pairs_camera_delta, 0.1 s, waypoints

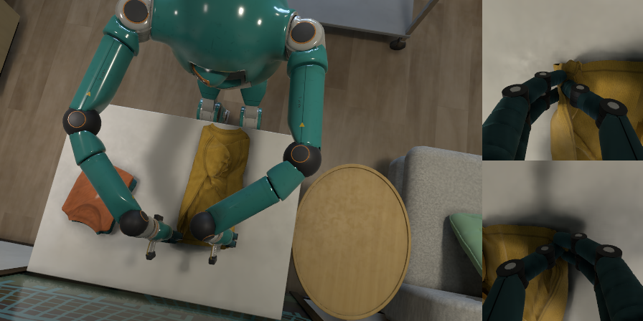R -217 250 1116, 28 37 89, -95 1 30, 0, tips 0 -6 145, 12 -2 143, -12 5 148. L -47 252 1083, 20 37 91, -97 -8 25, 0, tips 0 6 146, 12 -4 147, -12 -5 147. Base. Camera 1179, -1 -21 -98

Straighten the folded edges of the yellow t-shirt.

R: position x=+0 y=+0 z=+0 rotation rx=+0.0 ry=+1.2 rz=-0.3 thumb thumb_x=+0 thumb_y=+30 thumb_z=-21 index index_x=+0 index_y=-16 index_z=-10 middle middle_x=+0 middle_y=-27 middle_z=-17 | L: position x=-9 y=-1 z=+3 rotation rx=-1.6 ry=+2.8 rz=-1.1 thumb thumb_x=+0 thumb_y=-33 thumb_z=-22 index index_x=+0 index_y=+27 index_z=-16 middle middle_x=+0 middle_y=+26 middle_z=-16 | base forward=+1 left=+0 turn_left=+0.0
